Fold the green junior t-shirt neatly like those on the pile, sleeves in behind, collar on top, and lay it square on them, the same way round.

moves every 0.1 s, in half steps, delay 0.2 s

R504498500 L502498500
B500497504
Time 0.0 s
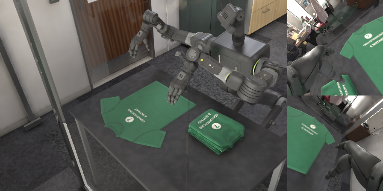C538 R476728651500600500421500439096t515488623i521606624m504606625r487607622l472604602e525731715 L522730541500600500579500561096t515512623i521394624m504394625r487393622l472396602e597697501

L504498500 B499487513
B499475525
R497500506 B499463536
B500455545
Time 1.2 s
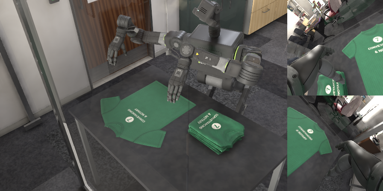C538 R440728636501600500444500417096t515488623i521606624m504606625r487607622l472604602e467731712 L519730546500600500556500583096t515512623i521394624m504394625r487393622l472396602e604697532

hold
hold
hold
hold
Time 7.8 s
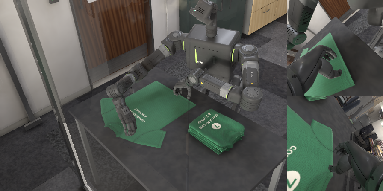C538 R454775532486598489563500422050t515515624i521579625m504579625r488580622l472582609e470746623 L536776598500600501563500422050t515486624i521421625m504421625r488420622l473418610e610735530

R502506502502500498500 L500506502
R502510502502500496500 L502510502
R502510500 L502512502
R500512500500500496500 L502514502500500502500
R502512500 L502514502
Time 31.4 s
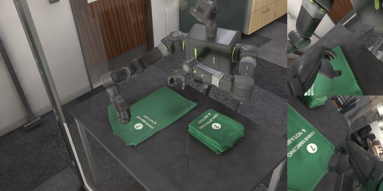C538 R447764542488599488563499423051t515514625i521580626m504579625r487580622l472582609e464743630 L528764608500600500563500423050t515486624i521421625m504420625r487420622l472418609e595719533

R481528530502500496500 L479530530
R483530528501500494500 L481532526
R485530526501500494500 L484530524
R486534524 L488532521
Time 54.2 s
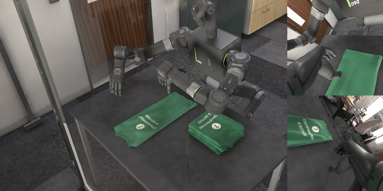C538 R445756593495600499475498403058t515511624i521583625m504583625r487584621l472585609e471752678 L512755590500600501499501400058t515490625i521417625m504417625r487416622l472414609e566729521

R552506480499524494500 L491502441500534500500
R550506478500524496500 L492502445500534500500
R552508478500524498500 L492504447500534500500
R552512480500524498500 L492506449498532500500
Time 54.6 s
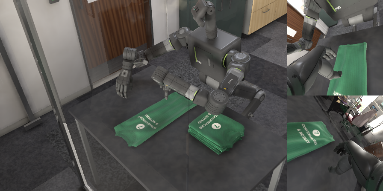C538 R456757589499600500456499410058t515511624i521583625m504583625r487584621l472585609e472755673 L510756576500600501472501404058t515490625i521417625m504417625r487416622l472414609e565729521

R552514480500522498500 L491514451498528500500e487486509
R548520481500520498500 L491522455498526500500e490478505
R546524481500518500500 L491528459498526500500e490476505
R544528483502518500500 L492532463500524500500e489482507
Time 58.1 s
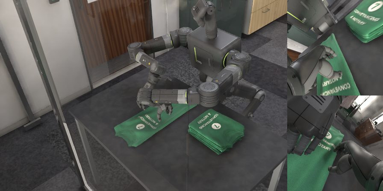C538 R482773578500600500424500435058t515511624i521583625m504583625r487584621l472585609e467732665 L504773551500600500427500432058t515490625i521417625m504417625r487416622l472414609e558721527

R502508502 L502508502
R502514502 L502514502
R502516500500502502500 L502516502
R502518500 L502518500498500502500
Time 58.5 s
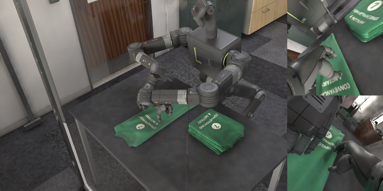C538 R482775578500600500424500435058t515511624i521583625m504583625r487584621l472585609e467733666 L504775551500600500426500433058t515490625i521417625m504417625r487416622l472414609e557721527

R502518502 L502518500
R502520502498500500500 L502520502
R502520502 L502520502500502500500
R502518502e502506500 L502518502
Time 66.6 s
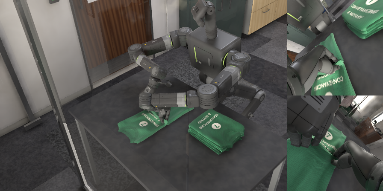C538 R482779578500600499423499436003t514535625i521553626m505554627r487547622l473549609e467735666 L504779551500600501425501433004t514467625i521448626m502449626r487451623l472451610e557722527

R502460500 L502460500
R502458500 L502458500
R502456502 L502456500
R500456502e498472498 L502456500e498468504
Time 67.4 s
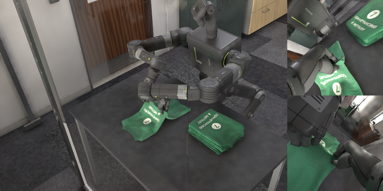C538 R482763578500600500423500436003t514535625i521553626m505554627r487547622l473549609e467726664 L504763551500600500425500433004t514467625i521448626m502449626r487451623l472451610e558712527

R502462500 L502462500
R502464502 L502464500
R502468502 L502468502
R500470502 L502470502
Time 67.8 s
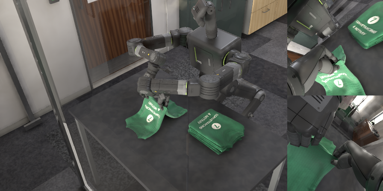C538 R482755578500600500423500436003t514535625i521553626m505554627r487547622l473549609e467722663 L504755551500600500425500433004t514467625i521448626m502449626r487451623l472451610e558709528

R502474500 L502476502
R502482502 L502484500
hold
hold
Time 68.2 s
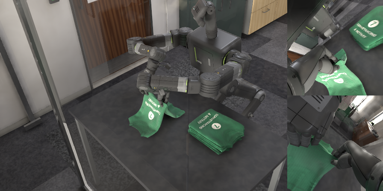C538 R482750578500600500423500436003t514535625i521553626m505554627r487547622l473549609e467720663 L504750551500600500425500433004t514467625i521448626m502449626r487451623l472451610e558707528

hold
hold
L502498502
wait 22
R502490500 L502490502e498488504
R502482500500498500500 L502482502500498500500e502484504
R500476500 L502476502e501480506
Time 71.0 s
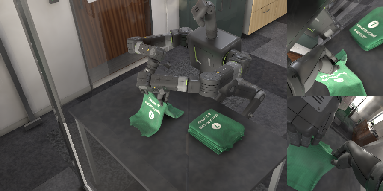C538 R482750578500600500423500436003t514535625i521553626m505554627r487547622l473549609e467720663 L504750551500600500425500433004t514467625i521448626m502449626r487451623l472451610e558707529

R500476500500496500500 L504476502500496500500e500484504
R500474500 L504472502e501478506
R502472500500496500500 L504472502500496500500e501478506
R502470500 L504472502e499476508
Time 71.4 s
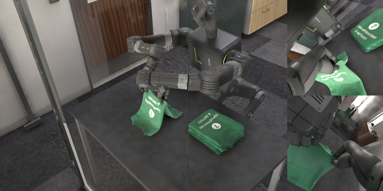C538 R482745578500600500424500435003t514535625i521553626m505554627r487547622l473549609e467718663 L504745551500600500427500432004t514467625i521448626m502449626r487451623l472451610e558702529

R502470500500496500500 L504470502500496500500e501476508
R502468500 L504468502e503472510
R500468500500496500500 L506468503500496500500e507474507
R500466498500496500500 L506466503500494500500e507478505
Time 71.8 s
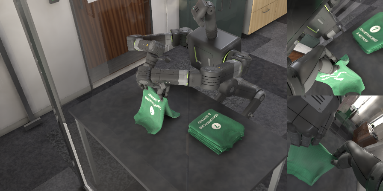C538 R482741578500600500426500433003t514535625i521553626m505554627r487547622l473549609e467715662 L504741551500600500428500431004t513467625i521448626m502449626r487451623l472451610e559698530

R500464498500492500500 L506464503500492500500e506480503
R502464498500490500500 L508464503500490500500e506482503
R502462498498488500500 L508464503500490500500e508482503
R502464496500488500500e502484500 L511464505500488500500
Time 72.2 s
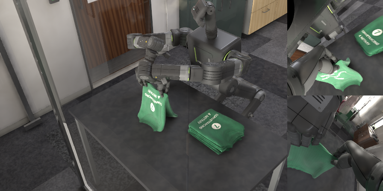C538 R482734577500600501428500431003t514535625i521553626m505554627r487547622l473549609e468712662 L505734552500600500431501428004t513467625i521448626m502449626r487451623l472451610e560693531

R500462496500488500500e504480500 L511462507500488500500
R502460496500488500500e504480500 L513462509500486500500
R504466496500488500500 L515466508500488500500
R503466494500488500500 L515464506500488500500
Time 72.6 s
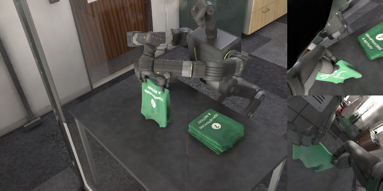C538 R482726576500600500435500424003t515535625i521553626m505554627r487547622l473549609e468708662 L507726553500600500437501422004t513467625i521448626m502448626r487451623l472451610e563688531

R501466494500486500500 L515464506500486500500
R503466494500484500500 L515466510500482500500
R503466494498480500500 L515468510500480502500
R505468493498478500500 L515470510500478502500
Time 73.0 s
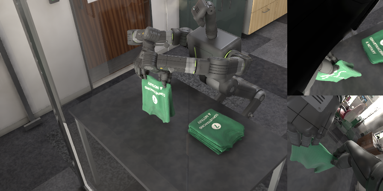C538 R482721575500600501441500419003t515535625i521553626m505554627r487547622l473549609e469706661 L509721554501600501444501417004t513467625i521448626m502448626r487451623l472451610e566686530

R505470493500478500500 L517470510500478500500
R507472491500480500500 L517472512500480500500t507462483
R507472489500480500500 L517472512500480500500
R507474491500480500500 L517474512500480500500e526480497
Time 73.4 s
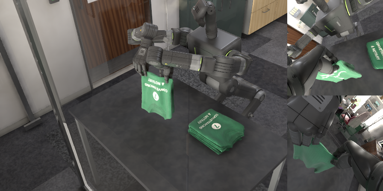C538 R482714573500600500455500411003t515535625i521553626m505554627r487547622l473549609e470704659 L512714556500600500458500409004t512467625i521449626m502448626r487450623l472451610e573682528

R507476491500482500500 L517476512500482500500e526482497
R509478491500484500500 L517478512500484500500e521490494
R507478491498484500500 L515478512500484500500e519500490
R507480493500484500500 L513480511500484500500e515504490
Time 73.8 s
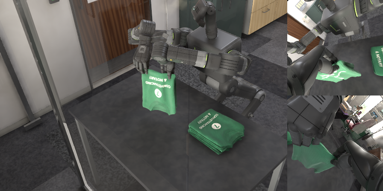C538 R484709571500600500467500406003t516536625i521553626m505554627r487547622l473549609e471702657 L515710558500600500470500405004t512467625i521449626m502448626r487450623l472451610e578679527

R505484493500488500500 L513482509500486500500e513504491
R506488495500492500500 L509488507m503512494
hold
hold
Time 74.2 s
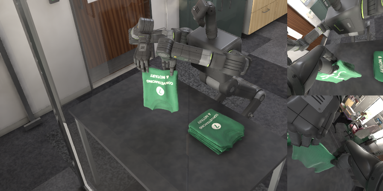C538 R485706569500600500476500403003t516536625i521553626m505554627r487547622l473549609e472701655 L518706560500600500479500402004t511467625i521449626m502448626r487450623l472451610e581679525

hold
hold
hold
hold
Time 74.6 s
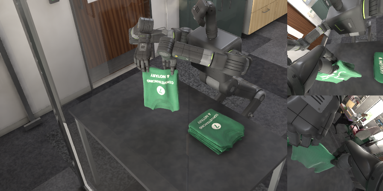C538 R485706569500600500477500403003t516536625i521553626m505554627r487547622l473549609e472701655 L518706560500600500480500402004t512467625i521449626m504448626r487450623l472451610e581679525

hold
hold
hold
hold
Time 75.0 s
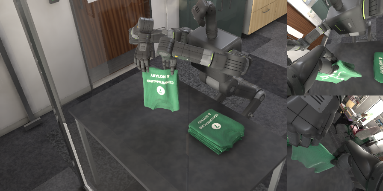C538 R485706569500600500477500403003t516536625i521553626m505554627r487547622l473549609e472701655 L518706560500600500480500402004t512467625i521449626m504448626r487450623l472451610e581679525

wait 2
B500501502
B500506510
B500515524
B499525540
B498534553
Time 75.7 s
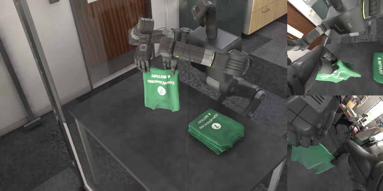C538 R488706564500600499480500402003t516536625i521553626m505554627r487547622l473549609e473701649 L521706557501600500483500402004t512467625i521449626m504448626r487450623l472451610e586679523

B497541563
B497544569
B497545572
B497544571
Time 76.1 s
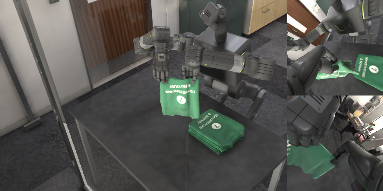C538 R512706537500600500495500400002t517536625i521553626m505553626r487547622l473549609e481701624 L546706535500600500498500400004t511467625i521449626m504448626r486450623l472451610e610680514

B497542566
B498536558
B498529547
B499521534
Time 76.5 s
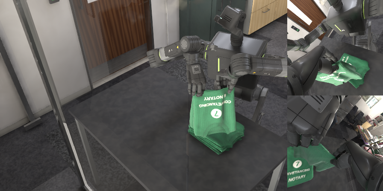C538 R551706507500600500517500402002t517536625i521554627m505552626r487547622l473549609e504701581 L585706512500600501520501402003t510467625i521449626m504447627r486450623l472451610e656679506

B500511518
hold
hold
hold
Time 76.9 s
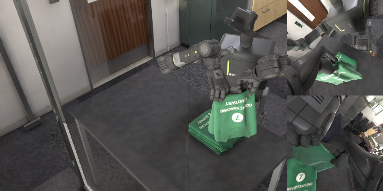C538 R564706500500600500524500403002t517536625i521554627m505552626r487547622l473549609e512701571 L597706508499600500527501404003t510467625i521449626m504447627r486450623l472451610e668679506

hold
hold
hold
hold
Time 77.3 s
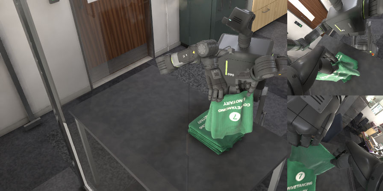C538 R563706500500600500524500403002t517536625i521554627m505552626r487547622l473549609e512701571 L596706508500600500527500404003t510467625i521449626m504447627r486450623l472451610e668679506

hold
hold
hold
hold
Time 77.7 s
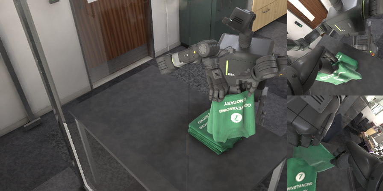C538 R563706500500600500524500403002t517536625i521554627m505552626r487547622l473549609e512701571 L596706508500600500527500404003t510467625i521449626m504447627r486450623l472451610e668679506

hold
hold
hold
hold
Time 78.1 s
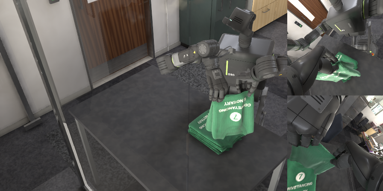C538 R563706500500600500524500403002t517536625i521554627m505552626r487547622l473549609e512701571 L596706508500600500527500404003t510467625i521449626m504447627r486450623l472451610e668679506

hold
hold
hold
hold
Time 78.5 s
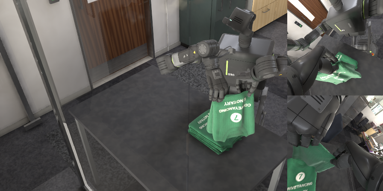C538 R563706500500600500524500403002t517536625i521554627m505552626r487547622l473549609e512701571 L596706508500600500527500404003t510467625i521449626m504447627r486450623l472451610e668679506

hold
hold
hold
hold
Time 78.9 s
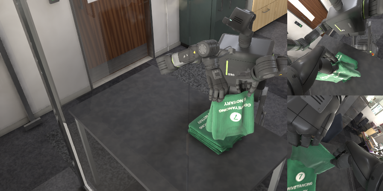C538 R563706500500600500524500403002t517536625i521554627m505552626r487547622l473549609e512701571 L596706508500600500527500404003t510467625i521449626m504447627r486450623l472451610e668679506

hold
hold
hold
hold
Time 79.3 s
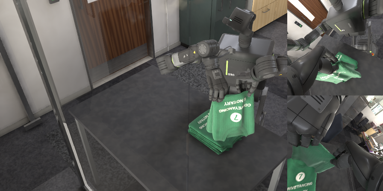C538 R563706500500600500524500403002t517536625i521554627m505552626r487547622l473549609e512701571 L596706508500600500527500404003t510467625i521449626m504447627r486450623l472451610e668679506

hold
R510498495500496500500 L508498499500496500500
R521498486500490500500 L516498498500490500500
R528498479500488500500 L522498496500488500500
R528498479500486500500 L524498495500486500500
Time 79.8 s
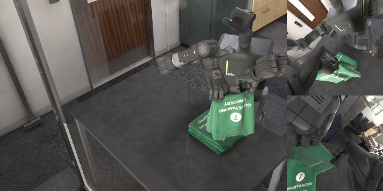C538 R563706500500600500525500403002t517536625i521554627m505552626r487547622l473549609e512701570 L597706508500600500527500404003t510467625i521449626m504447627r486450623l472451610e669679506

R526498479500486500500 L522500496500486500500r502507496
R524500481498486500500 L520498496500486500500
R526500481498486500500 L520498496500486500500r502507497
R526500481500486500500 L520500496500486500500t509462483r501505498
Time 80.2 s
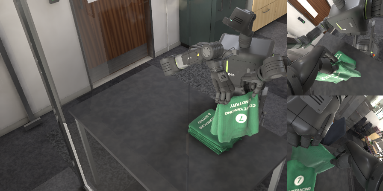C538 R569706495500600500533500406002t517536625i521554627m505552626r487547622l473549609e517701566 L601706506500600501536501407003t510467625i521449626m504447627r487450623l472451610e675680506

R526500479500486500500 L520500496498484500500
R526500479500486500500 L520500496498484500500r501506497
R526500481498484500500 L518500498500484500500
R526500481498482500500 L516502498500484500500e526514499
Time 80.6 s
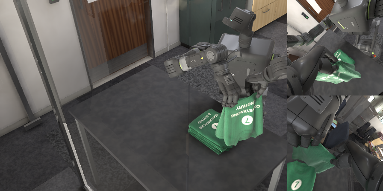C538 R575707490500600500544500410002t518536625i521554627m505552626r487547622l473549609e523701561 L605707505500600500547500412003t510467625i521449626m504447627r487451622l472451610e683681506

R524502481500482498500 L516502496500482500500e524516497
R526504481500484498500 L516504496500482500500e526512501
R526508481500484500500 L516506498500484500500
R528512481498484500500 L516510498500486500500
